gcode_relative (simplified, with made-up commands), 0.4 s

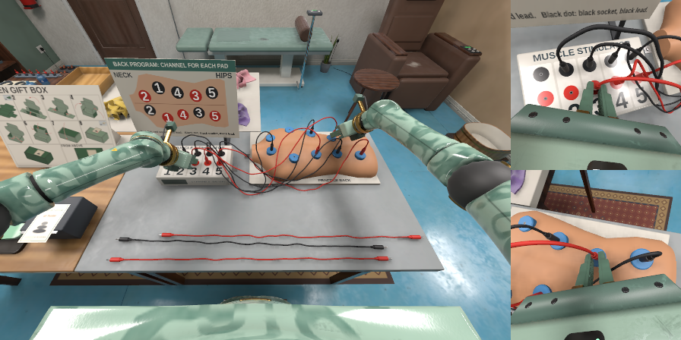R 690 -315 95, 52 26 -81, 44 -90 0, 11. L 566 227 80, 53 -23 -82, -41 -91 0, 10. Base. Head 0 53. Camera 128 0 595, 61 0 -79, 0 -100 0

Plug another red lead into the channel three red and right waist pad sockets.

T1 G91 G1 X0.1 Y0.3 Z2.8 A0.0 B0.0 C0.0 S0.0
T2 G91 G1 X0.8 Y0.3 Z2.9 A0.0 B0.0 C0.0 S0.0
